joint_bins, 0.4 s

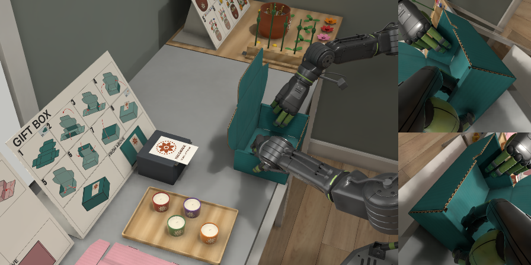R joints 54 24 -63 83 59 -58 -48, 558 -39 44, 41 -13 -90, 3 99 -13, 22, tips 16 30 124, 23 69 125, 6 66 125, -10 42 59, -22 41 54. L joints 65 47 -85 80 113 -37 -89, 561 179 35, 43 -7 -90, 4 100 -6, 4, tips 14 -36 123, 24 -55 124, 7 -55 123, -10 -43 56, -22 -41 51. Torso joints 458. Base. Camera 364 1099 948, 29 -70 -65, -92 -39 1

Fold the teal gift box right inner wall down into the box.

129 128 128 128 131 127 126 13 129 134 126 127 124 126 128 125 127 128 128 129 128 127 129 128 128 128 128 128 128 128 0 128 128 128 128 128 128 128 128 128 128 128 128 128 128 128 128 128 128 128
